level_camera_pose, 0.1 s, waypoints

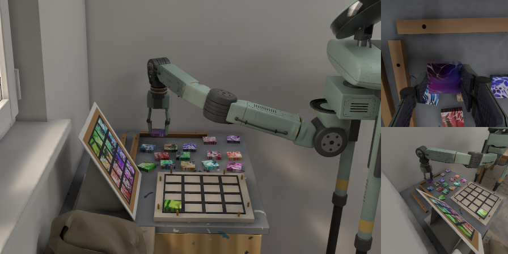R -102 781 1923, 0 100 0, 100 0 -1, 49. Base. Camera 847, 1 37 93, 100 -3 0
R475695731500600500600500499049 B500500500

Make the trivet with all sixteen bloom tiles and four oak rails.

R483694713500600500596500528040
